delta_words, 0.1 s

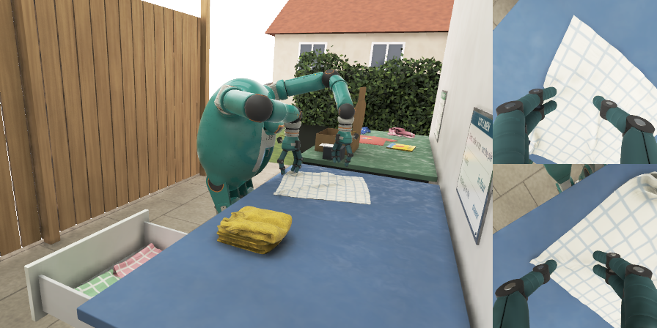R 199 385 1373, 0 100 0, 78 0 63, 53, tips 0 -36 146, 12 35 147, -12 35 147. L 464 376 1522, 2 100 1, 37 0 -93, 53, tips 0 36 145, 12 -35 146, -12 -35 147. Base. Camera 1290, 1 26 97, 100 -4 0

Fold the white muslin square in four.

R right 2 down 2 away 19 ccw 8 open 1t500500500i500500500m500500500 L right 19 down 1 near 25 cw 7 open 1t500500500i500500500m500500500
